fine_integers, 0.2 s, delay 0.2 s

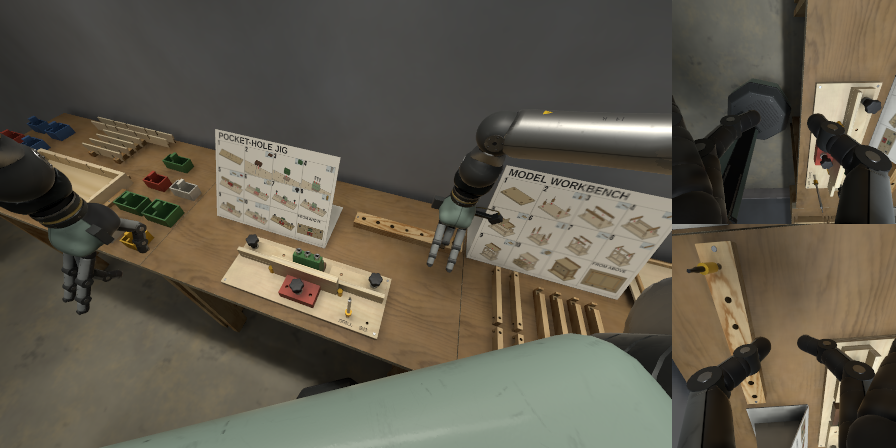R 456 -377 157, -2 1 -100, -86 51 3, 25, tips 0 -22 144, 23 103 129, 0 20 146, -23 103 129. L 464 343 276, 1 0 -100, 80 -60 1, 44, tips 0 32 145, 23 -100 132, 0 -30 146, -23 -103 129. Base. Head -12 53. Camera 128 -15 733, 59 -12 -80, -20 -98 0
45640,-37693,15733,15429,-27240,-358,2459,0,-2181,14443,2303,10257,12926,0,2048,14613,-2303,10275,12894,46394,34268,27637,28006,14090,182,4450,0,3196,14474,2303,-9962,13186,0,-3023,14633,-2303,-10297,12869,0,0,0,-2048,9182

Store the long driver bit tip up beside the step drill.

49113,-46329,14496,15428,-27269,-197,2506,0,-2167,14437,2303,10249,12935,0,2057,14608,-2303,10266,12919,46386,34244,27615,28008,14092,176,4526,0,3206,14475,2303,-10316,12840,0,-3032,14636,-2303,-10342,12807,5,-3,3,-2045,9181
